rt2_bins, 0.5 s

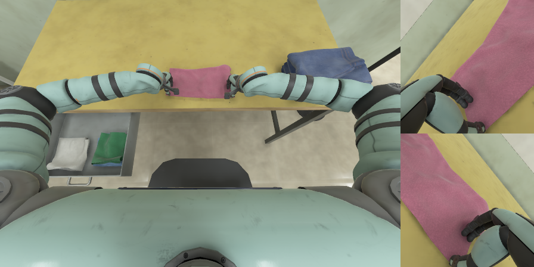R 495 -136 813, 1 0 -100, 99 16 1, 33, tips 13 16 104, 18 63 105, 3 62 105. L 508 137 814, 1 0 -100, -100 7 -1, 34, tips 13 -16 104, 18 -63 106, 4 -62 105. Base. Head 0 63. Camera 126 0 1321, 32 0 -95, 0 -100 0

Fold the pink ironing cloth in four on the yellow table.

0 132 129 128 128 128 128 189 128 133 128 128 121 128 128 121 128 132 128 129 128 128 128 192 128 123 128 128 135 127 127 135 128 128 128 128 128 128
